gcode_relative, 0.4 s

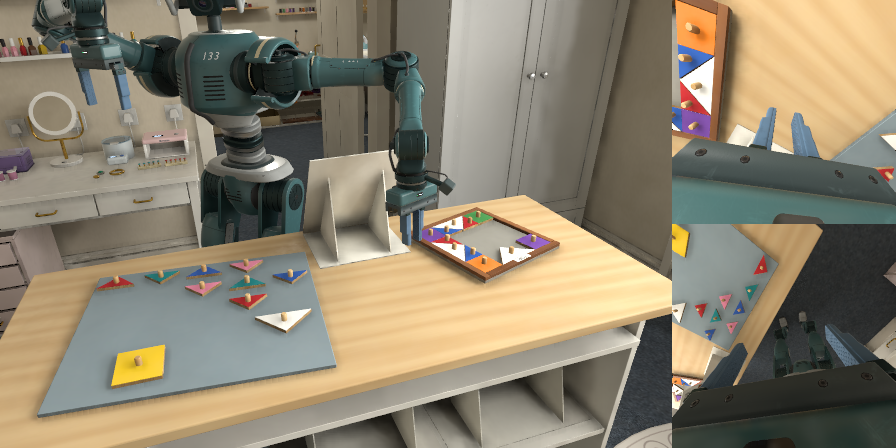R 416 18 405, 0 0 -100, 0 -100 0, 110. L 199 667 113, 2 6 -100, 93 -38 0, 23. Base. Camera 1074 1006 613, -76 -47 -45, -51 86 -4

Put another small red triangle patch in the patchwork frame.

T2 G91 G1 X56.5 Y-77.9 Z6.0 A-1.2 B0.8 C-6.2 S23.2
